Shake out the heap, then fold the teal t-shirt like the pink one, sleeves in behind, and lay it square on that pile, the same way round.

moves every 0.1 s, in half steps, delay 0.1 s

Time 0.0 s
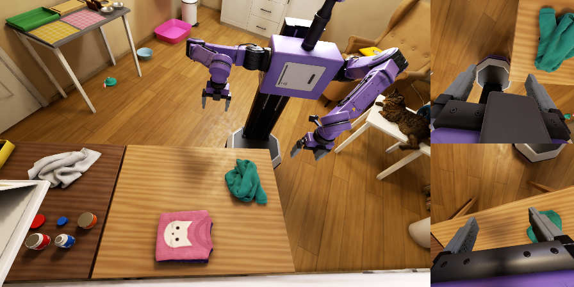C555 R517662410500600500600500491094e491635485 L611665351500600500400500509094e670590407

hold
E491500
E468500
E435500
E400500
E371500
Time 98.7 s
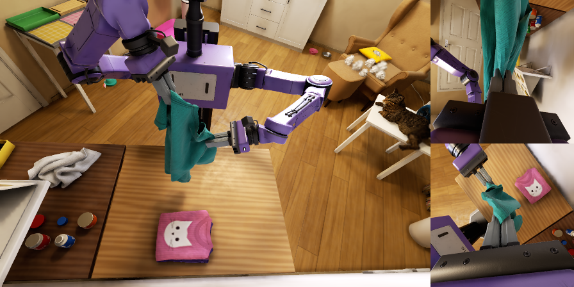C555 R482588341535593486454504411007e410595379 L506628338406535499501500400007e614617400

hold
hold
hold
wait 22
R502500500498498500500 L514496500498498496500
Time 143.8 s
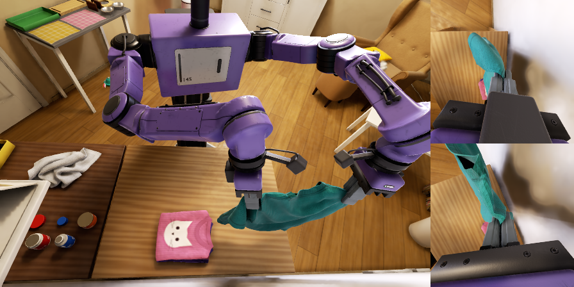C555 R533609283526591467478472406007e453598336 L592609287500597475484475404007e597571383

hold
hold
hold
hold
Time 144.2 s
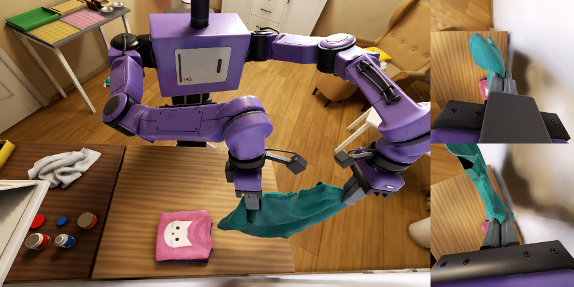C555 R533609283526591467478472406007e453598336 L592609287500597475484475404007e597571383

hold
hold
hold
hold
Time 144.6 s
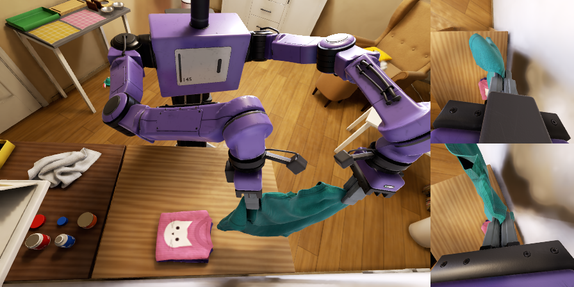C555 R533609283526591467478472406007e453598336 L592609287500597475484475404007e597571383

hold
hold
hold
hold
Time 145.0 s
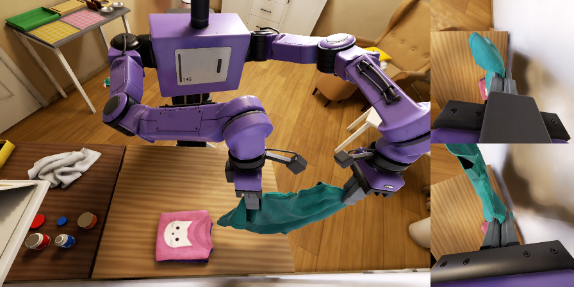C555 R533609283526591467478472406007e453598336 L592609287500597475484475404007e597571383

hold
hold
hold
hold
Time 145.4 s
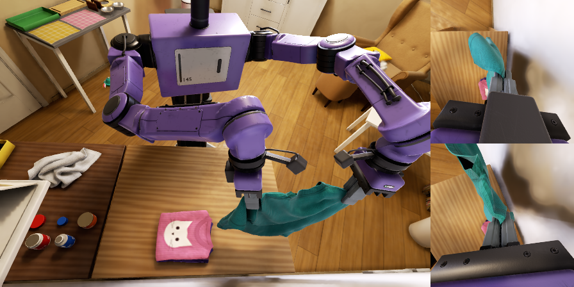C555 R533609283526591467478472406007e453598336 L592609287500597475484475404007e597571383

hold
hold
hold
hold
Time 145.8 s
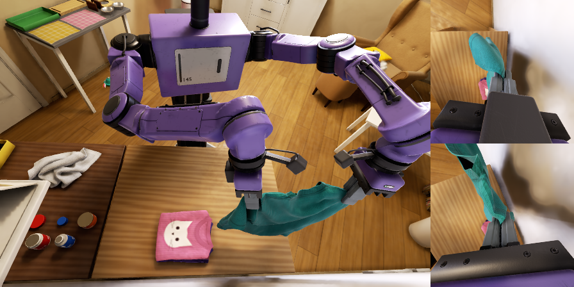C555 R533609283526591467478472406007e453598336 L592609287500597475484475404007e597571383

hold
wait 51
R499512502501500498500 L501512504
R499528504 L500526506498500499500
R499550510 L501548513
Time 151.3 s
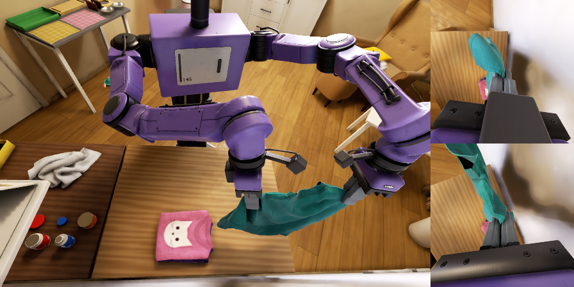C555 R533610283527591467478472406007e452598336 L592610287500597475484475404007e597571383

R498566514e482546497 L499564518496500499500
R499572520 L499572527
R498572524499498502500 L496570530496498501500
R497566528498496501500 L497566536e543520534
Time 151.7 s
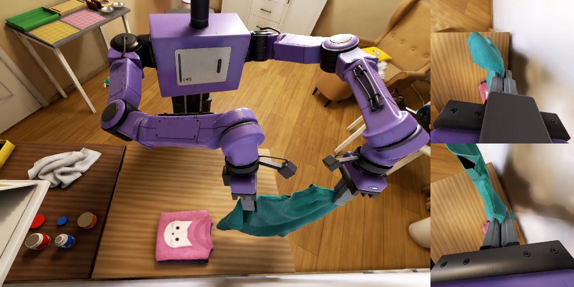C555 R533619285527590467478473406007e449605336 L592619289501596473484474405007e603573387

R495564534497494503500 L494562540
R494562538497494503500e472544505 L495562544499498502500
R495562544497494503500e474542505 L494560546499498504500
R493560548495494503500e473544507 L495560550
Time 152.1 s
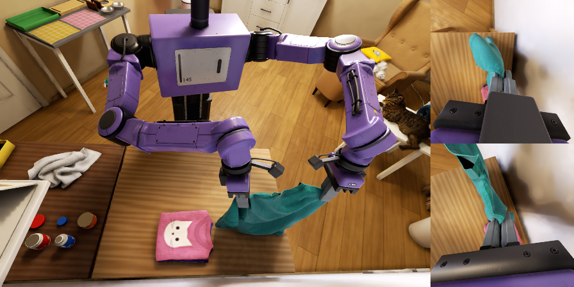C555 R533630290527590466481471406007e445611336 L592630296500596472486472405007e610576393

R494558552495494503500 L494558554499498504500
R493556556495494503500 L493556558
R493554558497494503500 L492554562498496501500
R492554562497494503500e475534510 L490552561498498501500e533522548
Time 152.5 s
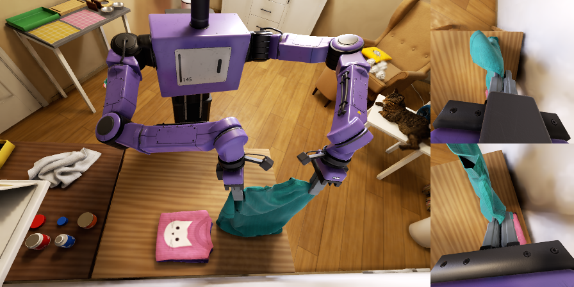C555 R532640298527590464485468407007e440618337 L591640304499596471487471405007e616578400

R491552564497494503500e479534511 L491552564499498504500
R491554566497494503500e478536513 L491552564499498504500
R491552566495494503500e480530511 L493552566
R492552568495494503500e482528512 L490552568499498502500
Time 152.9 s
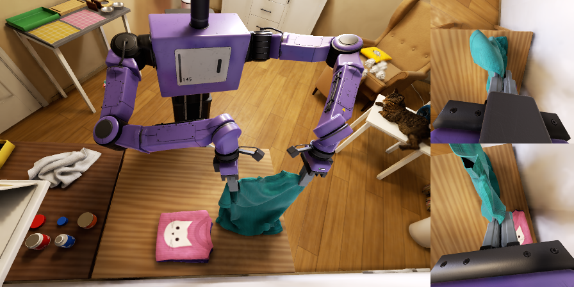C555 R530649309526589464488465407007e436624339 L590649315498595470489470405007e622582408

R490550570495494503500e484528512 L490552568499498502500
R490550570497494503500e486528513 L490552568499498504500
R490550568497494503500e488528513 L491554566499498504500
R493552566497494503500e491526512 L491552566
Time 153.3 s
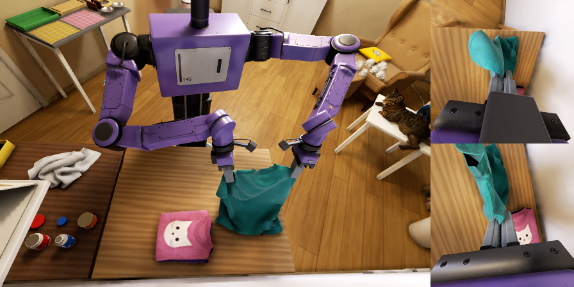C555 R529658320526589462492463408007e433628341 L588658326497595469491469405007e626586416

R493552564495494503500e493526513 L491552564499498502500
R492552562495494503500e494528515 L491552564498496501500
R492552562495494503500e496528515 L492552562497496503500
R492552560497496503500e498528516 L492552560495498503500
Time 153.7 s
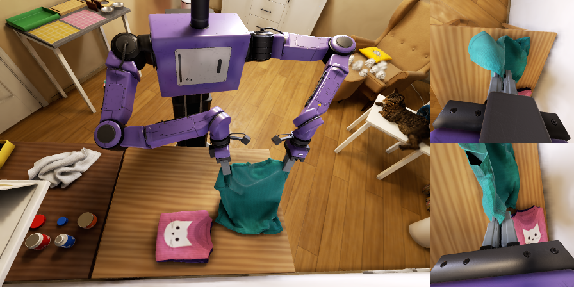C555 R528667331526588461496460408007e432633343 L587667337496595468492468406007e629591425

R492552560497496503500e500528516 L493552558495500503500
R492552560497498503500e502528517 L492554560493500502500
R492552560497498503500e504528518 L492552560493498502500
R492552560497498503500e504528518 L492552560493498504500
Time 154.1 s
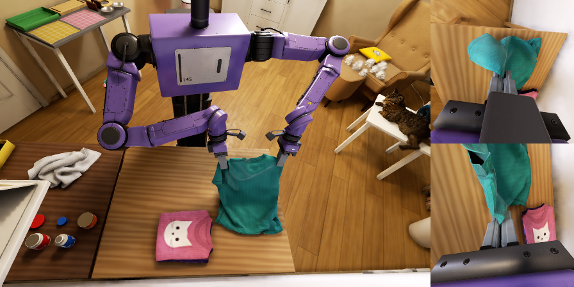C555 R527675341525588459499458409007e432638346 L586676347495594465494465406007e630596434

R492552560e505528520 L492550560493498502500
R492552560498498501500e505528520 L492552560493500502500
R492550560498498501500e507528520 L492552560493498502500
R492550560495498503500e509530521 L490552560493498502500
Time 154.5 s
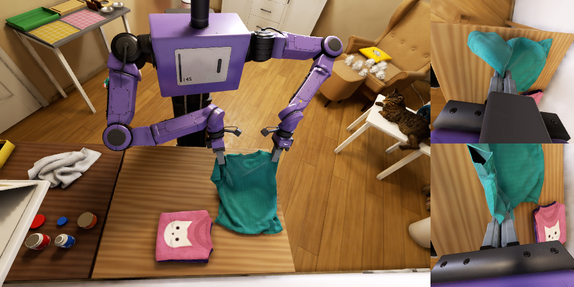C555 R526684351525588458500457410007e432642349 L585684357494592462495461408007e630601444

R492550562e510530523 L492552560493498502500
R492552560495498503500e510530525 L490550561493500502500
R492552562e510528525 L492550560493500504500
R492552560497498503500e512528526 L490550560493500504500
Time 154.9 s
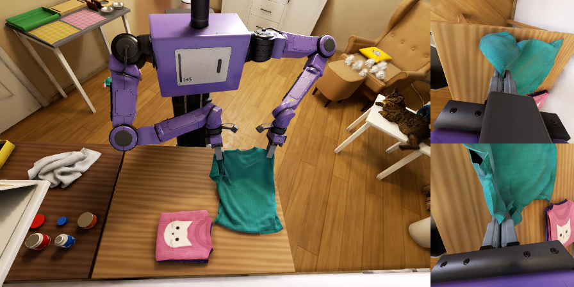C555 R525693362524587457502455411007e434647353 L584693367493590458496457410007e628604453

R490552560497498503500e512528526 L492552560493498504500
R492552560495498503500e513528528 L492552560
R491552558495498503500e515528531 L492554560496498501500e483516539
R492552560495498503500e516528533 L493554558496498501500e477524548
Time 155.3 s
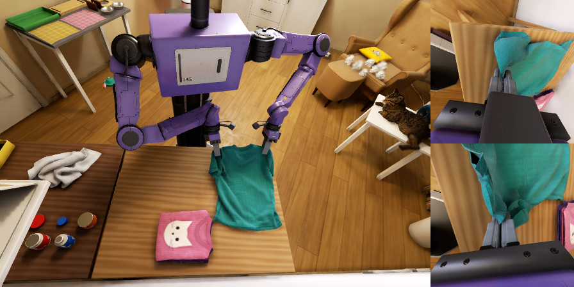C555 R524702371523586455504453412007e436652358 L583702377491588454498454411007e626606460

R493554558495498503500e516528533 L493554558493496502500e466538565
R492554560495498503500e517528536 L491554558e452546578
R491552558495498503500 L489552557496496501500e441552584
R493544550495498503500 L490546547496498501500e441546575
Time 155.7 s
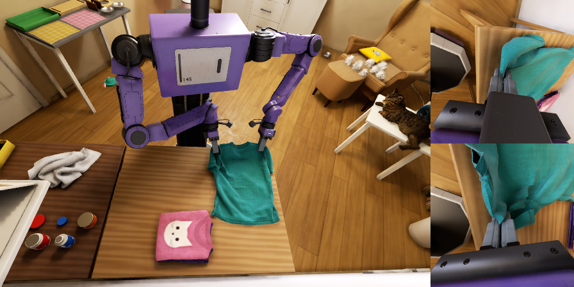C555 R523711381522585453505450413007e439657363 L582711387491587451500451413007e621611470

R494534538 L492536537e446534562
R496520522498500501500 L496520522e465518538
Le483508518
R499504502
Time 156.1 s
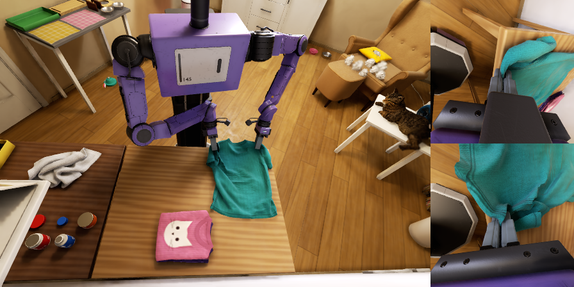C555 R522717389521584451507448415007e442660368 L580718394491586449501449414007e612618481

hold
L500500500
hold
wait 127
R500490492 L502488492
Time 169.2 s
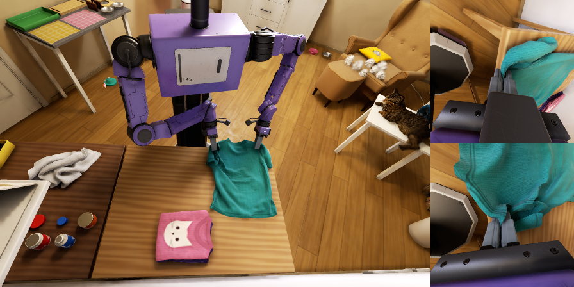C555 R522718389521584450507448415007e442660368 L580718394491586450501449414007e612618481

R503476482502500499500 L503476482e500498500
R505456466 L506456469502500499500e500498500
R505442456505502497500 L507442456504500499500e506496493
R506434448505502497500 L509432451507500498500e522486479
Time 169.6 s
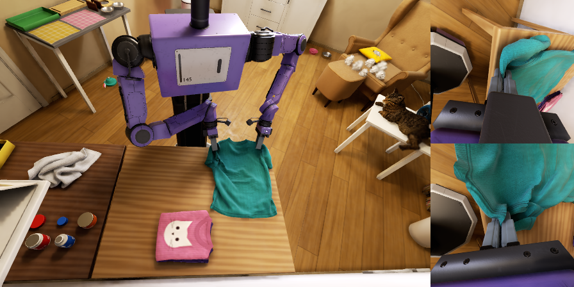C555 R522712385521585452506449414007e440659365 L581712390491586450501450413007e612617481

R506432446505502497500 L508430448
R508432446505502497500e485478471 L508432448504502499500
R508432446505504497500e486478474 L508432446504502499500
R508432446505504497500e485480477 L508432446505502497500
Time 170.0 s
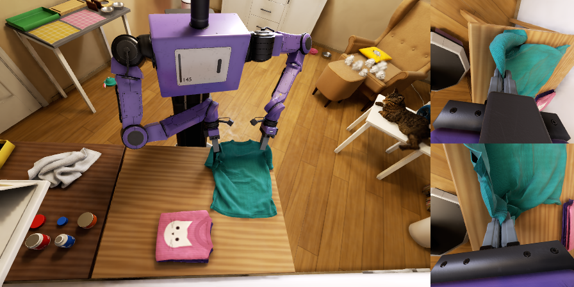C555 R523702377522586454504452412007e438655361 L582702382492588453500453412007e616615477

R507432444505504497500e488478476 L510430447507500498500
R508432446505502497500e490478477 L508430446
R508432446505502497500e494476476 L510432447504502499500
R509432444505504497500e496476476 L508432446503502497500
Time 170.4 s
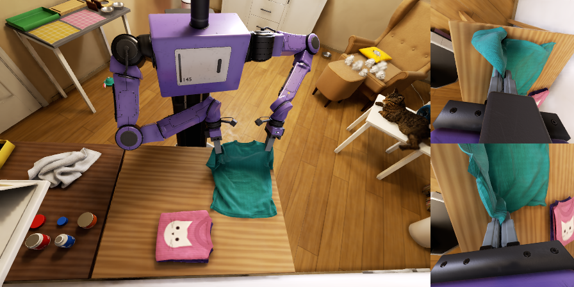C555 R524689366523587456502455411007e435651356 L584689372492590456499456410007e622611468

R509434444503504497500e498476477 L510432445503502497500
R509434444503506497500e502478478 L509432444503502497500
R508434446503506497500e504476478 L510432445503502497500
R508432446503506497500e506476479 L509432444503502497500
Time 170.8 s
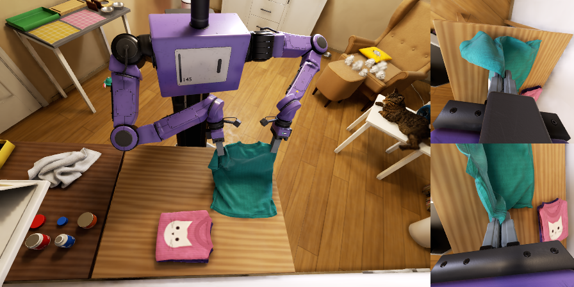C555 R525679358524587458499457410007e435648353 L585679364493590458497457410007e625609461

R510432447503504497500e506474479 L510432445503502497500
R510432445501504496500e508472479 L509434444
R510434445503504497500e510470478 L510434445503502497500
R509432444501506496500e510468478 L509432442
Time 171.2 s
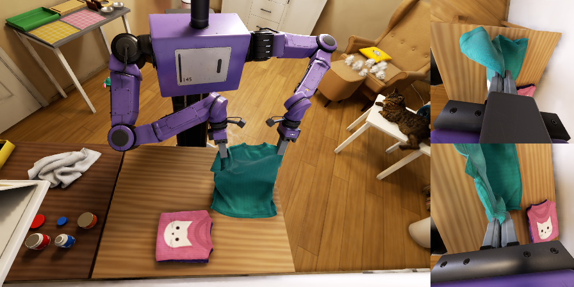C555 R527668349524588458495458409007e436644350 L587668355494591459495459409007e629603451

R510434445503506497500e510468478 L509432442503502497500
R509434444503506497500e511468480 L509434442503502497500
R509434442503506497500e511468480 L509434442
R509434442503506497500e511468480 L509436442503502497500
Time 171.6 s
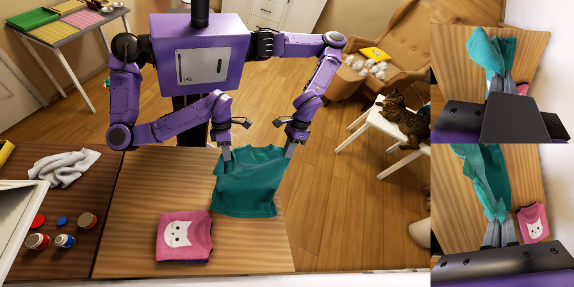C555 R528657340524588459492460409007e438638346 L588657345496592461494461408007e630595441

R509434442501504496500 L510434440
R509436442501504496500 L510436440503502497500
R509438442501504496500e513466483 L510436440503502497500
R509438442503506495500e514468485 L510438440
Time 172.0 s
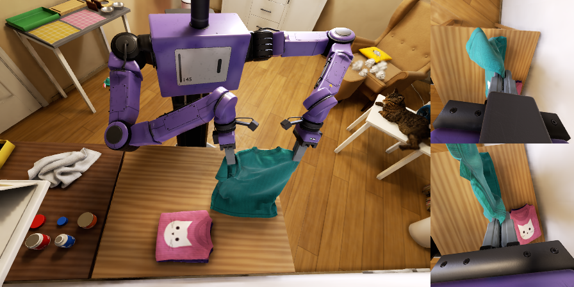C555 R530646330525588460488461408007e440632343 L590646335497593463492463408007e629587432

R510438440503506495500e516470488 L508438438501502498500
R508436438502506494500e516468488 L510436439499502498500
R508434438499506496500e516466488 L509432436
R508430438498506493500e518464488 L509430436497502497500
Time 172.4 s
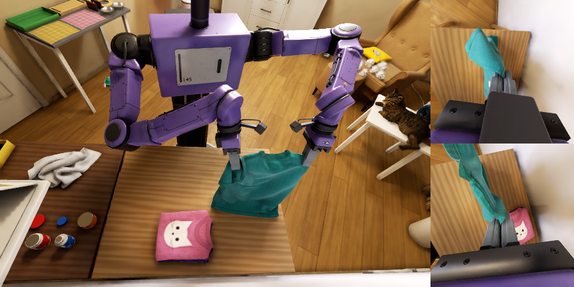C555 R531636320526588460484463408007e442627340 L591635325498593463490463407007e626580423

R508428438498506493500e510450484 L507426436497502497500
R506428438498506493500e505440483 L509428436497502497500
R507428436498506493500e508442486 L507428434497502497500
R507434436498506493500e513454491 L508434432497502497500
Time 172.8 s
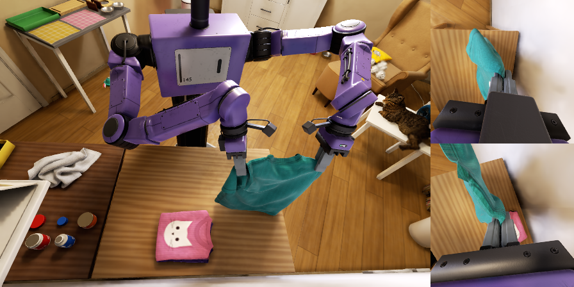C555 R533624309528587459480463409007e444619338 L592623314499593462489462408007e622574415

R507440434498504493500e510456492 L508440430497502497500
R508450432498504493500e508450492 L508450430497502497500
R506456429498506493500e510458494 L509458428495502497500
R507470427e509468498 L507472425
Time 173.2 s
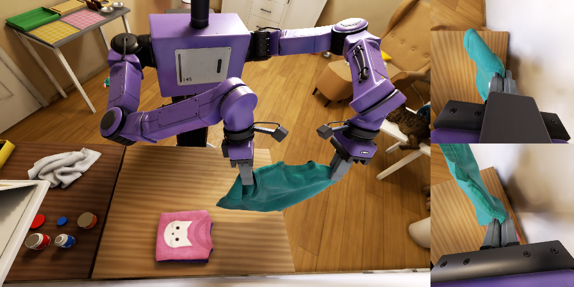C555 R534614298530585457476463410007e446610336 L594613302499592461487461409007e616569406

R505482425497504495500e509470498 L508482423497502497500
R506494421 L506494421
R506502417499502498500 L506500417
R506508415 L506508415
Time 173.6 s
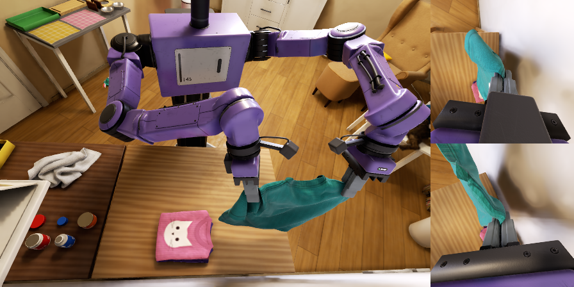C555 R535611285530584456473463411007e448604336 L595610290500592460486460409007e609568396

R504514414e524472502 L507512413
R505516425 L505516425
R503514441 L503514441
R501510465 L503510466
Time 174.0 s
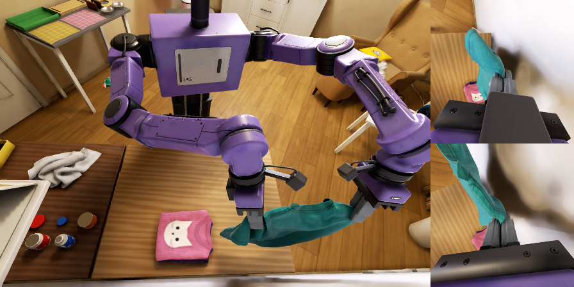C555 R535613271530585456473463411007e452600336 L595612276500592460486460409007e597572382

R500504485
L501500496
hold
hold
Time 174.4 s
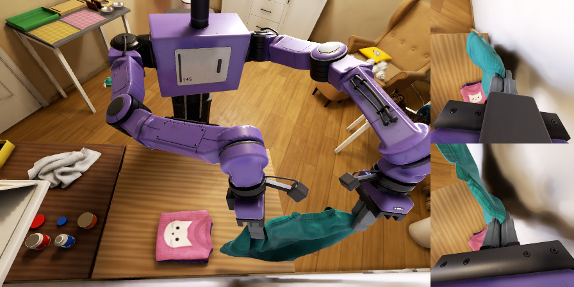C555 R535614268531584456473463411007e454599336 L595613273500591459486460410007e592575378

L500500500
hold
hold
hold
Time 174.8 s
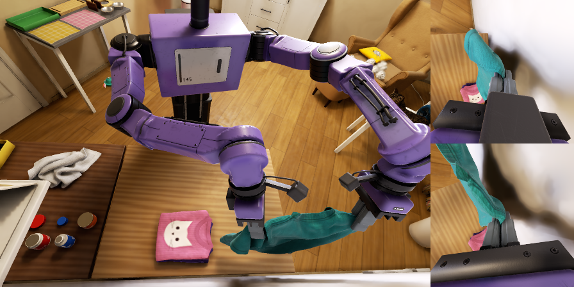C555 R535614268531584456473463411007e454599336 L595614272500591459486460410007e592575378

hold
hold
R500500500
hold
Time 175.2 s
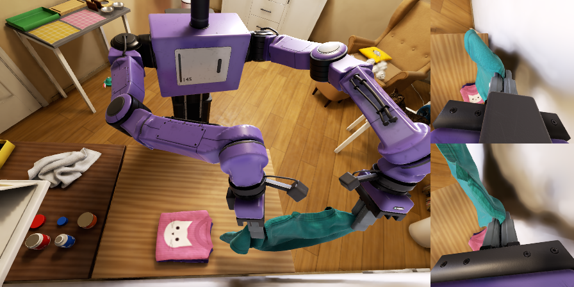C555 R535614268531584455473463411007e454599336 L596613272500591459486460410007e592575378

hold
hold
hold
hold
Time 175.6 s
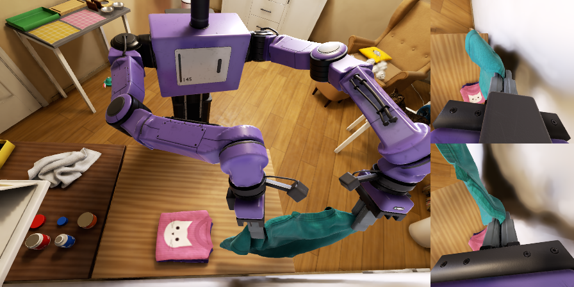C555 R536614268531584455473463411007e454599336 L596613272500591459486460410007e592575378

hold
hold
hold
hold
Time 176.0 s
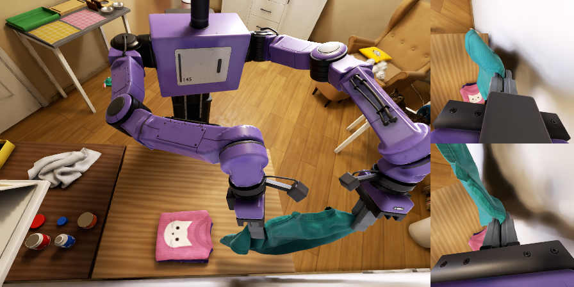C555 R536614268531584456473463411007e454599336 L596613272500591459486460410007e592575378

hold
hold
hold
hold
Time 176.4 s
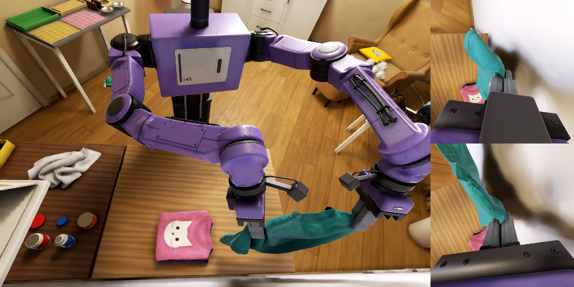C555 R536614268531584455473463411007e454599336 L596613272500591459486460410007e592575378

hold
hold
hold
hold
hold
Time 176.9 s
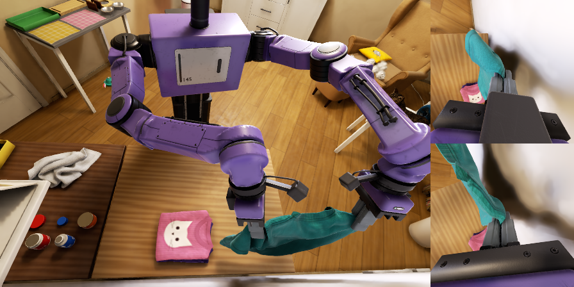C555 R536614268531584455473463411007e454599336 L596613272500591459486460410007e592575378

hold
hold
hold
hold
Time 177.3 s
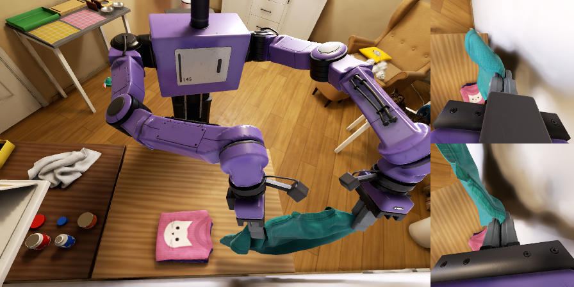C555 R536614268531584455473463411007e454599336 L596613272500591459486460410007e592575378

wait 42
R497508512 L497510512
R496518524 L494520523
R492530545 L491532543501500498500e559492544
R492536562499498502500 L487536559
R490534576501496504500e460536496 L486536575
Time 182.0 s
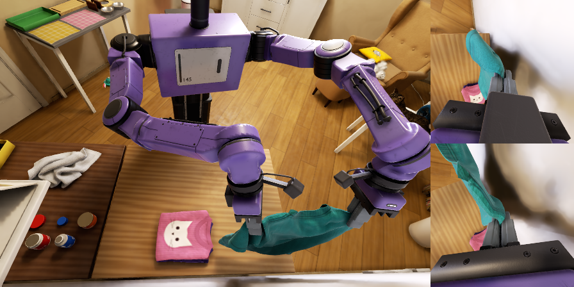C555 R535616271531584455473463411007e451601336 L595616275501591459486460410007e597574381

R493532583502494507500e468530498 L488530584
R493528587504492509500e473524499 L491528589501500502500
R495528588504492509500e475518500 L493528587
R494530585504492509500e477516500 L496528586505500503500
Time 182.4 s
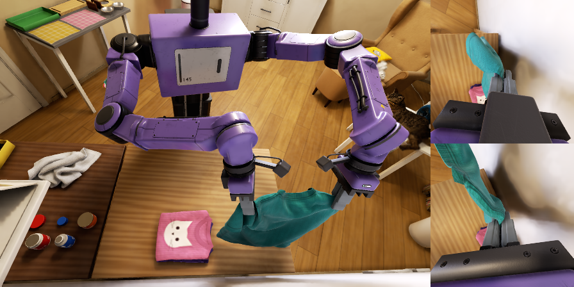C555 R534622284530585456476462410007e445607335 L593622288501591459485460410007e609572393

R494532585504492509500e484512500 L496532586505500503500
R494534583502492509500e485510500 L494534583507498504500
R495538581502492509500e487512501 L495540581505498503500
R494544577500492506500e485518502 L494542577505498503500
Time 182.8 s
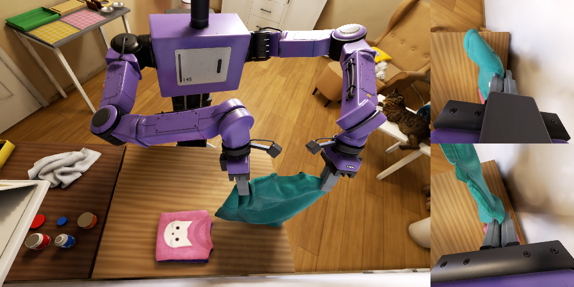C555 R533627298527587459482463409007e441609335 L592627303500592461486461409007e617573404

R493550573500494506500e487520503 L495550573
R494554571499494504500e484526504 L494554569503498503500
R494558569499494504500e486526505 L493558566503498503500
R493560566499492504500e486530507 L493560566503498503500
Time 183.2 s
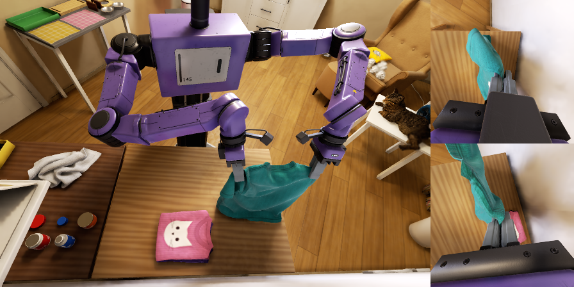C555 R532635311526588460487462409007e438612336 L592635315499593463488463408007e622576414

R493562564e488530507 L493560566503498503500
R491562564499494504500e492530508 L493562566501498502500
R492562562499496504500e492532508 L491562564501498502500
R492562560499496504500 L492562562499496504500
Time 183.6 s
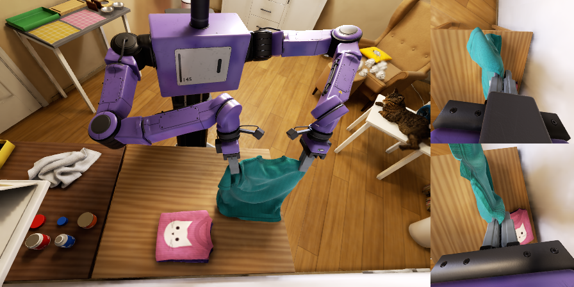C555 R531645322526588460491461408007e436617337 L591645326498593464490464407007e626581422

R492564560499498504500 L492564560
R493564558497498503500 L492564560
R493564558497498503500e501532511 L492564560499498502500
R493564558499496504500e503536513 L490564560499498504500
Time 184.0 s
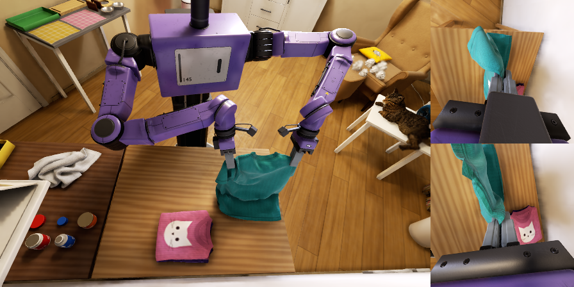C555 R530656332524588459494460409007e436622338 L590656336497593463492463407007e629588430

R491564558499496504500e502538515 L490566560
R491566556e505534514 L490566560497498503500
R491566556497496503500e507532514 L492566560
R493564556e509532515 L492564560497498503500
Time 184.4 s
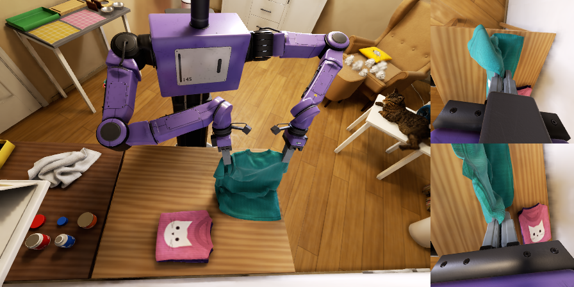C555 R529667342524588459496458409007e436628341 L588667346495593462494462408007e630595438

R493564558497496503500e508534517 L492564560
R490564560e509534519 L490564560497498503500
R490564560498496501500e509534519 L490566560495498503500
R491564558496496501500e509534519 L491564558
